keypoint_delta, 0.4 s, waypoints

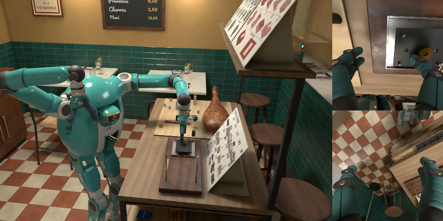R -365 573 1070, 0 100 0, 57 0 82, 126, tips 0 -75 146, 12 74 147, -12 74 147. L 107 812 1388, 0 100 0, -11 0 -99, 96, tips 0 55 146, 12 -58 147, -12 -58 146. Base. Camera 1767, 1 42 91, 100 -1 0

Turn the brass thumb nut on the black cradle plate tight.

R500500499 L528501472500500496499500505t500505500i500500500m500500500 B500500500
